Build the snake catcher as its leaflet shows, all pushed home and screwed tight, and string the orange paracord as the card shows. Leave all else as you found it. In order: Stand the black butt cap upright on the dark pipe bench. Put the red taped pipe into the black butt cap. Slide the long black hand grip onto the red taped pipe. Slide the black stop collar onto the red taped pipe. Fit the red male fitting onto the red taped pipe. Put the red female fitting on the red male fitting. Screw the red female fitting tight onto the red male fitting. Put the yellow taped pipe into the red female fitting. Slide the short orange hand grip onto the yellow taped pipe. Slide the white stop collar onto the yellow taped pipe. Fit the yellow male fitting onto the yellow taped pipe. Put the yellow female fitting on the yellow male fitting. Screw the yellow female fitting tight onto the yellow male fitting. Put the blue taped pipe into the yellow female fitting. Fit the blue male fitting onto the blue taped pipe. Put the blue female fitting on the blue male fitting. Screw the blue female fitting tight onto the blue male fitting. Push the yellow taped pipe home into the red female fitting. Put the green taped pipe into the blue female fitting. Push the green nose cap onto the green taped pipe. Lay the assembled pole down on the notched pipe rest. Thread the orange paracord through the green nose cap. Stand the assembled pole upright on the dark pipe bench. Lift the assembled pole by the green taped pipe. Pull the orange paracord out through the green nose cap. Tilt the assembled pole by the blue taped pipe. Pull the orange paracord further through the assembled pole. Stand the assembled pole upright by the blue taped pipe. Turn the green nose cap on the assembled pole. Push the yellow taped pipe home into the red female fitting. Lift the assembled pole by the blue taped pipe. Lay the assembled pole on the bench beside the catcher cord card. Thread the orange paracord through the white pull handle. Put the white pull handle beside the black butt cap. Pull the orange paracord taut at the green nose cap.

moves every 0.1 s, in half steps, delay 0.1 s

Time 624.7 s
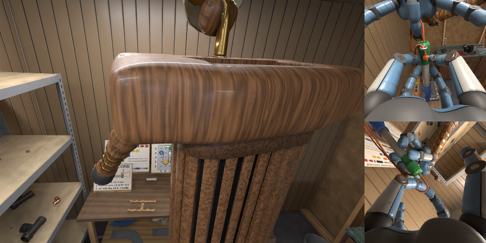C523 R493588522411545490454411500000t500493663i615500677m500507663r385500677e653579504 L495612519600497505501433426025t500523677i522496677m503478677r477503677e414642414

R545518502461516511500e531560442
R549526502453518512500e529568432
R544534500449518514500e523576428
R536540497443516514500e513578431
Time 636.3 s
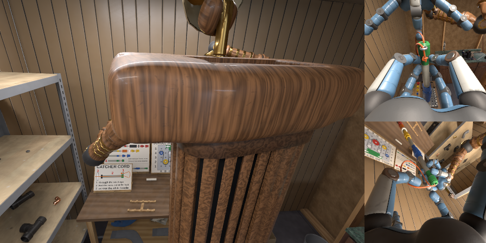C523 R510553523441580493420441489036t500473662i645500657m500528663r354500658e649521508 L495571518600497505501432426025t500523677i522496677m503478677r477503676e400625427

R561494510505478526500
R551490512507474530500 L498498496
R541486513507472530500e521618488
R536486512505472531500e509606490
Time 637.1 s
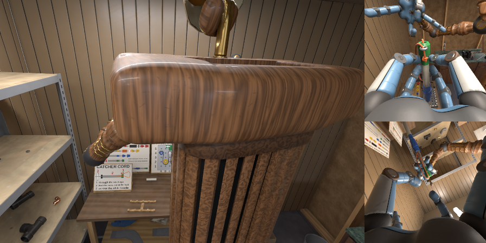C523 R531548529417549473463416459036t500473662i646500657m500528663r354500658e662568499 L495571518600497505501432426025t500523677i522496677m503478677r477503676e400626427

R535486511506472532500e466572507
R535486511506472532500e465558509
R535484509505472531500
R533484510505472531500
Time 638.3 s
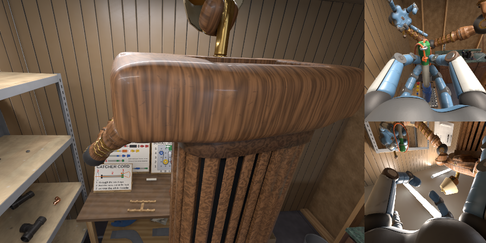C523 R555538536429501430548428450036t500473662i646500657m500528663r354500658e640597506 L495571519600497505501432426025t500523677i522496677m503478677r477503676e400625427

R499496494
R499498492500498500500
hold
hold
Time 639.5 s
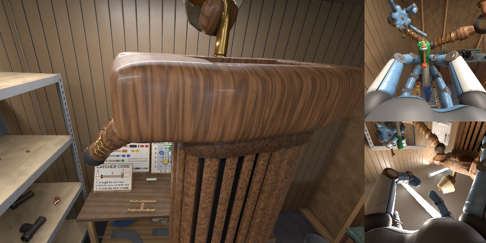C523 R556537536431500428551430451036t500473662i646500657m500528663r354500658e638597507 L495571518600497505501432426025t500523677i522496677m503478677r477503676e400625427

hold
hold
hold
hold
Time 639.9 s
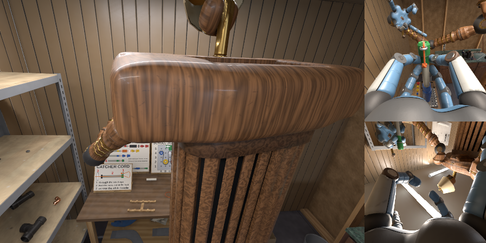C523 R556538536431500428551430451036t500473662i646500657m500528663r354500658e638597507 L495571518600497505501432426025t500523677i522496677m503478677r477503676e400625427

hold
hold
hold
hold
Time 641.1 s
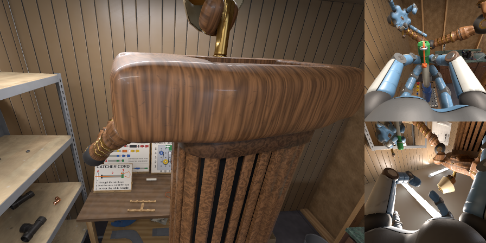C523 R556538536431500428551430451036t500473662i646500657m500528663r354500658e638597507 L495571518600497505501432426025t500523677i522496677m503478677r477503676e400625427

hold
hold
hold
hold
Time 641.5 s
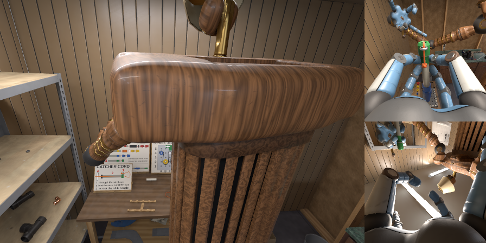C523 R556538536431500428551430451036t500473662i646500657m500528663r354500658e638597507 L495571518600497505501432426025t500523677i522496677m503478677r477503676e400625427

hold
Rt500496504i499500502m500503503r502500502
Rt500479514i490500508m500521513r510500508
Rt500456519i477500516m500544518r523500515
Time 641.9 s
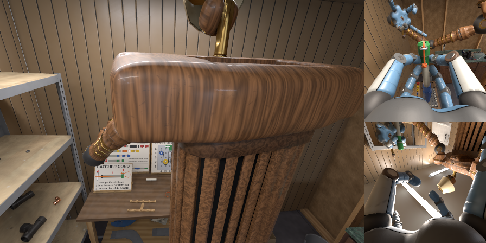C523 R556538536431500428551430451040t500470665i646500658m500529665r355500658e638597507 L495571518600497505501432426025t500523677i522496677m503478677r477503676e400625427

Rt500435514i469500519m500570514r531500518
Rt500443504i473500514m500557505r527500514
Rt500460497m500541497r516500507
Rt500482496
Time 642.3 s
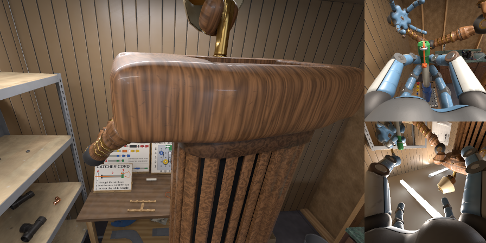C523 R556538536431500428551430451176t500402682i614500677m500597682r386500677e638597507 L495571518600497505501432426025t500523677i522496677m503478677r477503676e400625427

hold
hold
hold
hold
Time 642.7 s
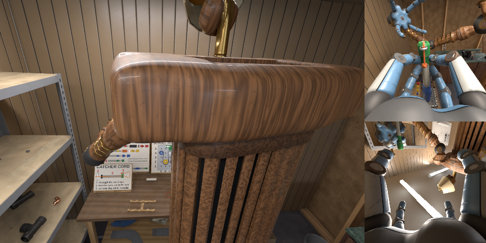C523 R556538536431500428551430451196t500390679i610500679m500609679r390500679e638597507 L495571518600497505501432426025t500523677i522496677m503478677r477503676e400625427

R498502495
R498506495e498504505 L498496496e496500511
R498510496e498508505 Le495504513
R498512496e496512506 Le495504513
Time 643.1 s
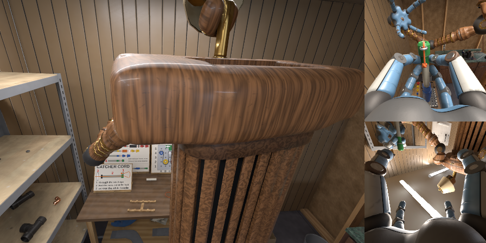C523 R556539536431500428551430451196t500390679i610500679m500609679r390500679e638598507 L495571519600497505501432426025t500523677i522496677m503478677r477503676e400625428

R498516495e495514504 Le495504513
R498520495e495518504 L498496495e495508513
R498522495e494522505 Le493508514
R498524495e494524505 Le492510517
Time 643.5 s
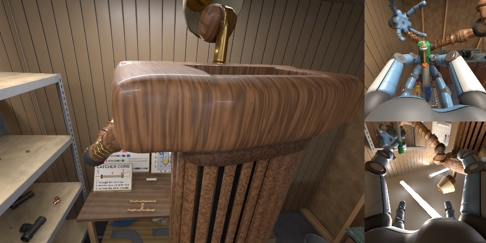C523 R556544536431500428551430451196t500390679i610500679m500609679r390500679e638603507 L495571519600497505501432426025t500523677i522496677m503478677r477503676e398628430

R498528495e496528506 Le493512518
R498530496e496530506 Le491512519
R498532496e495532504 Le491512519
R498534495e495534504 Le491512519
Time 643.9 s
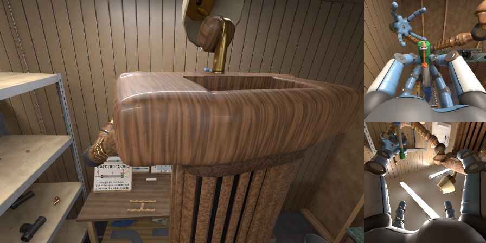C523 R556550537431500428551430451196t500390679i610500679m500609679r390500679e639608507 L495571518600497505501432426025t500523677i522496677m503478677r477503676e396630432

R498538495e495538504 Le491514519
R499538494e494538505 L498496495e492514521
R499540494e494538505 Le492514521
R498542495e495540504 Le494514520
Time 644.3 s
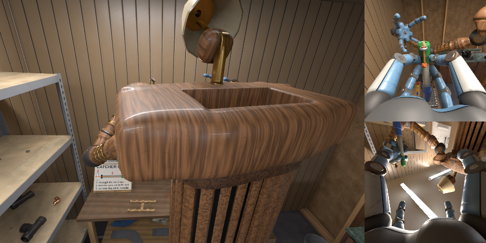C523 R556559536431500428551430451196t500390679i610500679m500609679r390500679e638617507 L495571519600497505501432426025t500523677i522496677m503478677r477503676e394633436

R498542496e494540505 Le494514520
R498542496e494540505 Le494514520
R498542495e495540504 Le494514520
R498542495e495542504 Le494514520
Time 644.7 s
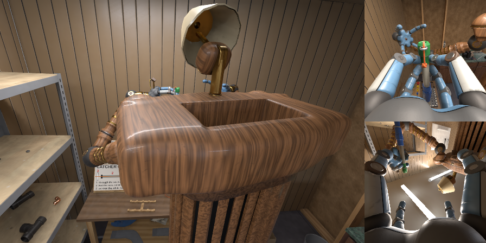C523 R556569536431500428551430451196t500390679i610500679m500609679r390500679e638627507 L495571519600497505501432426025t500523677i522496677m503478677r477503676e392637439

R498542495e495542504 Le494512520
R498542495e495540504 Le496514519
R498540496e495540504 Le497512519
R498540496e494538505 Le497512517
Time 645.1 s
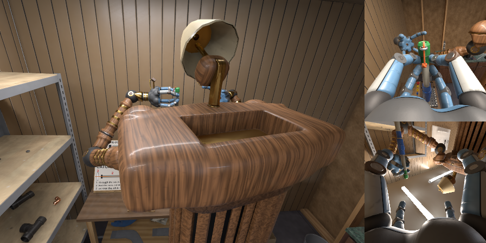C523 R556580536431500428551430451196t500390679i610500679m500609679r390500679e638639507 L495571519600497505501432426025t500523677i522496677m503478677r477503676e389640444

R498538495e495538504 Le497512517
R498536495e496536506 Le497512517
R500534496e496534506 Le497512517
R500530496e496534506 Le498512516
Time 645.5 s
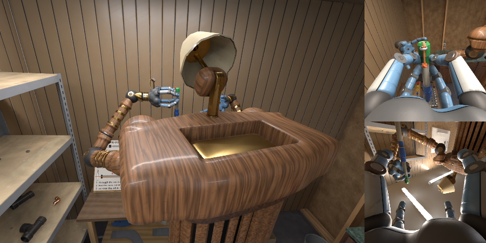C523 R556588536431500428551430451196t500390679i610500679m500609679r390500679e638646507 L495571518600497505501432426025t500523677i522496677m503478677r477503676e388642446

R498528495e496530506 L498498496e500512515
R498526495e495526504 Le501510513
R498524496e495524504 L498498495e500508511
R498522496e495520504 Le502508510
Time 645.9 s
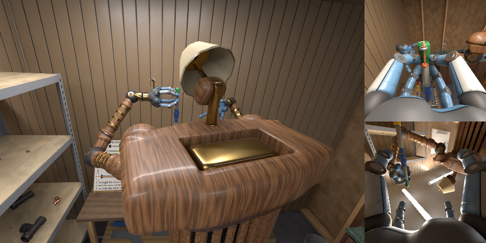C523 R556595536431500428551430451196t500390679i610500679m500609679r390500679e639654508 L495571519600497505501432426025t500523677i522496677m503478677r477503676e387644449

R498518495e495518504 Le502508510
R498514495e495514504
R498510495e495510504
R498506496e495504504
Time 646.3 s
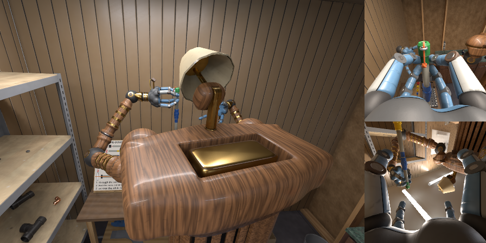C523 R556599536431500428551430451196t500390679i610500679m500609679r390500679e639658508 L495571518600497505501432426025t500523677i522496677m503478677r477503676e387645450

R498504496e495502504
Re495500504
hold
hold
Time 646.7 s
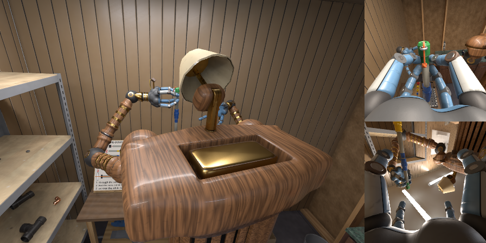C523 R556600536431500428551430451196t500390679i610500679m500609679r390500679e639659508 L495571519600497505501432426025t500523677i522496677m503478677r477503676e387645450

hold
R499506492t500502500i498500500m500499500r501500500 L499500494
R497516488t500508500i493500500m500494500r507500500 L500502491
R497526484t500513500i488500500m500489500r512500500 L503502488500502500500
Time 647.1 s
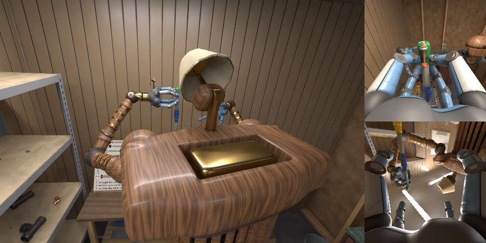C523 R556601536431500428551430451196t500391679i609500679m500608679r391500679e639659507 L496571518600497505501432426025t500523677i522496677m503478677r477503676e387646450

R497534479500502500500t500511500i488500500m500489500r512500500 L507504486500504500500
R496546476t500508500i488500500m500490500r511500500e500536476 L510506483500504500500
R496554471500502500500t500505500i488500500m500490500r511500500 L510508478500506500500
R495558469t500504500i488500500m500490500r512500500 L513510475500506500500
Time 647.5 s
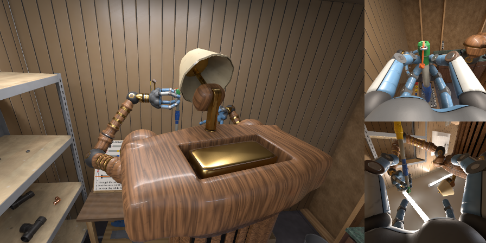C523 R555610532430500429551430450170t500405679i593500679m500595679r406500679e639666503 L497573516600497502499432426025t500523677i522496677m503478677r477503676e387647450

R494562468t500506500i488500500m500490500r512500500e494546468 L516512473500508500500
R495562469501502497500t500507500i488500500m500490500r512500500 L517512470500510500500
R495562469t500508500i488500500m500490500r512500500 L519516465500510500500
R495562469502502499500t500508500i488500500m500489500r512500500e490546463 L524518461500510500500
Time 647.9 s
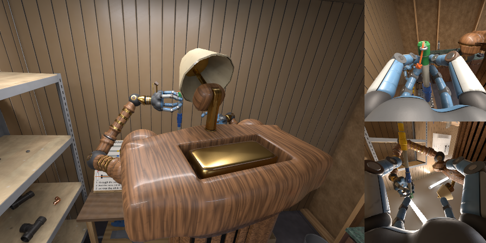C523 R554624526428500430549429450151t500413679i579500679m500583679r420500679e638678494 L501576510600497496495432427025t500523677i522496677m503478677r477503676e389650450

R495562469t500509500i488500500m500489500r512500500e492544462 L526518460500512500500
R494562468499502498500t500509500i488500500m500489500r512500500e487542462 L529520463502514499500
R492562468t500509500i488500500m500489500r512500500e485542461 L531524466500514500500
R489558470502502499500t500509500i488500500m500488500r512500500e482538464 L535526471500514500500
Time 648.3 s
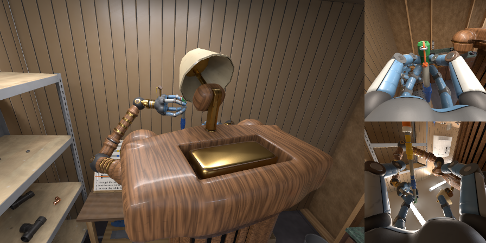C523 R553640519427499431549429449124t500425679i563500679m500568679r436500679e635692481 L509582501599497485487432427025t500523677i522495677m503478677r477503676e393656452

R484552468t500511500i488500500m500488500r512500500e480534470 L536528477500514500500
R481542471t500512500i488500500m500488500r512500500e480526476 L537528486500514500500
R479532477t500512500i488500500m500487500r512500500e484520483 L540526491500514500500
R483522481t500512500i488500500m500487500r512500500 L542526496500514500500
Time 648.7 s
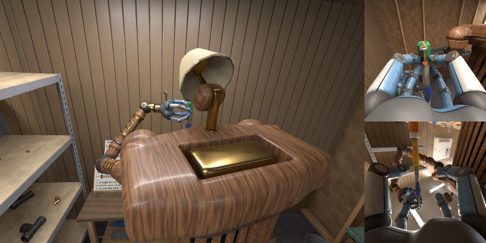C523 R549649514427499432548429449100t500437679i551500679m500556679r449500679e631698475 L516588498597497476480432429025t500523677i522495677m502478677r477503676e398659454

R487514486t500512500i489500500m500487500r512500500 L542526501500514500500
Rt500513500i494500500m500488500r506500500 L537524505500512500500e533504525
R498500495t500513500i496500500m500493500r505500500 L535522504500512500500e528500523
Rt500512500i498500500m500495500 L530520504500510500500
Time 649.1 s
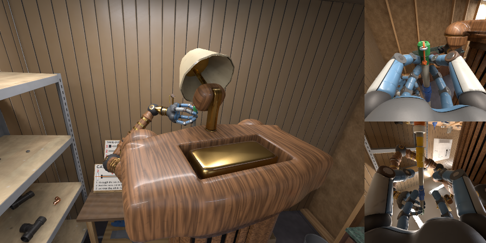C523 R547652512427500432548429449069t500452679i540500679m500541680r460500679e629701472 L525594499594496467473432431025t500523677i522495677m503478677r477503676e405661460

Rt500502499i494500498m500494498r507500498 L526516504500508500500
Rt500502500i499500500m500498500r501500500 L521512502500506500500
Rt500502500 L518510501501506502500
Rm500501500 L513508501
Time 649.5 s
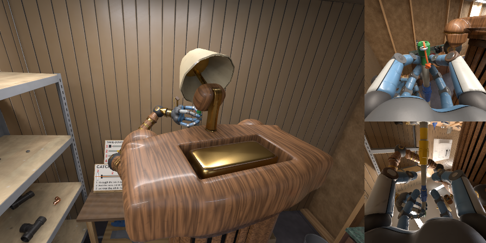C523 R547652512427500432548429449058t500459679i536500678m500537679r464500678e629701472 L531598500592496461469432433025t500523677i522495677m503478677r477503676e411662464

Rm500501500 L511504500500502500500
L505502498500502500500
L503500497500502500500
hold
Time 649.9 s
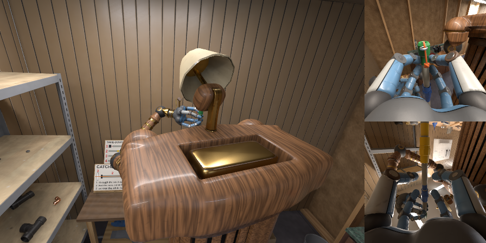C523 R547652512427500432548429449056t500462679i537500679m500538679r463500679e629701472 L534599501591497458467432434025t500523677i522495677m503478677r477503676e414662466

hold
hold
hold
L498498496
